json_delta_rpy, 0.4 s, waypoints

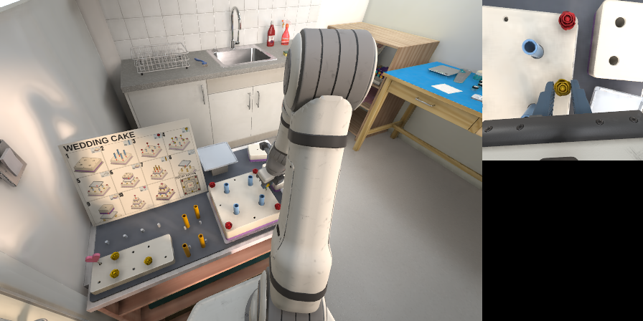R 459 -166 114, 27 2 -96, 20 -98 4, 24. Base. Camera 1 120 744, 68 -26 -69, -36 -93 0

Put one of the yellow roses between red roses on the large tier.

{"arm": {"position": {"x": 0.2, "y": 0.2, "z": -17.1}, "grip": 0.19}}
